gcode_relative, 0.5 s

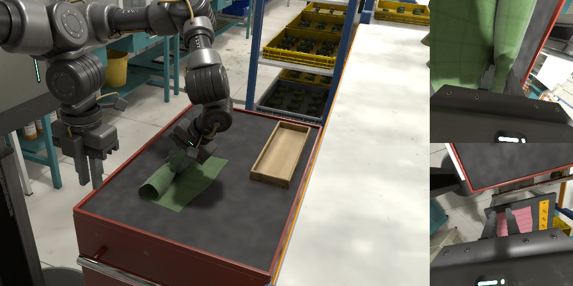R 452 -115 143, 1 0 -100, 100 4 1, 20. L 473 169 26, -53 -2 -85, -85 -3 53, 28. Base. Camera 905 -576 596, -34 79 -51, 90 42 5

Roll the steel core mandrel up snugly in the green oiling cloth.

T2 G91 G1 X8.1 Y0.8 Z1.2 A0.0 B-7.1 C0.2 S47.7
